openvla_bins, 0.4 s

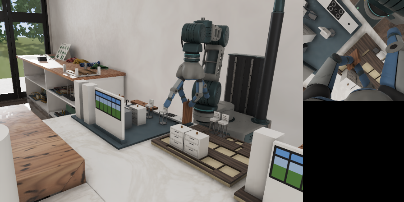R 144 4 957, -4 96 28, 64 24 -73, 9, tips 0 -14 157, 116 0 145, 0 14 157, -115 0 145. Base. Camera 404, 3 -96 -28

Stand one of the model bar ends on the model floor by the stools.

165 150 119 128 128 128 0 128 128 128 128 128 128 128 128 128 128 128 128 128 128 128
